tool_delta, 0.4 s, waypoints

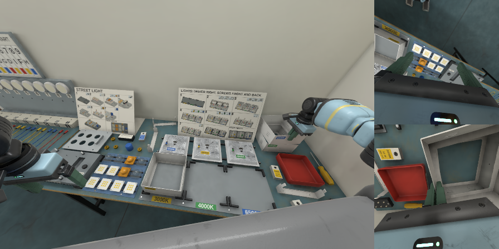R 562 510 459, 0 100 0, -2 0 100, 2. L -368 372 151, 0 100 1, -99 0 -13, 110. Base. Head -8 42. Camera 638, 0 67 74, 100 0 0

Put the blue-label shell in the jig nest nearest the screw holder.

R501470470500501500498 L500499500500500500500 B500500500 E499499
